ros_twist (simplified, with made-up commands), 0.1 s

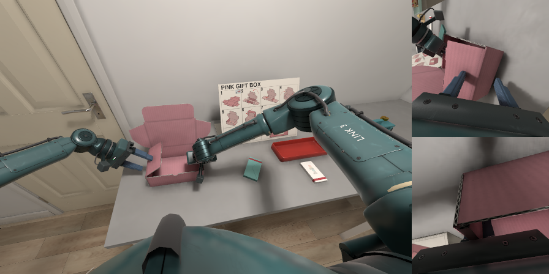R 526 -74 23, 51 -1 -86, 4 100 1, 9. L 511 150 81, -1 -70 -71, 1 71 -70, 65. Base. Head -11 43. Camera 110 -16 557, 72 -14 -68, -20 -98 0

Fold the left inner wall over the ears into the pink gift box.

right_twist: {linear: {x: 0.003, y: 0.001, z: 0.004}, angular: {x: 0.00, y: 0.00, z: 0.00}}
right_gripper: {position: 0.000}
left_twist: {linear: {x: 0.000, y: -0.036, z: -0.013}, angular: {x: 0.64, y: -0.02, z: 0.01}}
left_gripper: {position: 0.065}
cmd_vel: {linear: {x: 0.000, y: 0.000}, angular: {z: 0.00}}
head: {pan: 0.00, tilt: 0.00}
